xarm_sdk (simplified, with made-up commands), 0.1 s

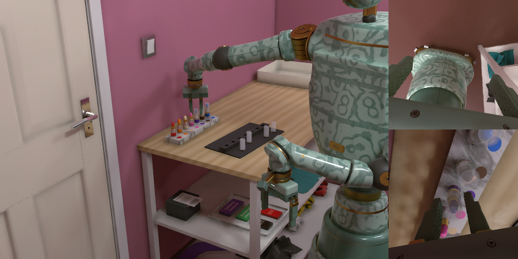R 171 -775 75, 0 1 -100, -83 56 0, 31. L 385 -4 17, 0 0 -100, 0 -100 0, 110. Base. Camera 1239 897 801, -49 -78 -38, -84 55 -4
right.set_servo_cartesian([171.2, -774.9, 74.7, 179.7, 0.5, -124.0])
right.set_gripper_position(241)
left.set_servo_cartesian([384.8, -4.4, 17.1, -180.0, 0.0, 0.0])
left.set_gripper_position(850)
base.move(0.0, 0.0, 0.0)

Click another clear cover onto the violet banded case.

right.set_servo_cartesian([170.5, -775.2, 80.1, 179.9, 0.5, -124.0])
left.set_servo_cartesian([384.9, -4.5, 17.1, -180.0, 0.0, 0.0])
base.move(0.1, -0.1, 0.0)
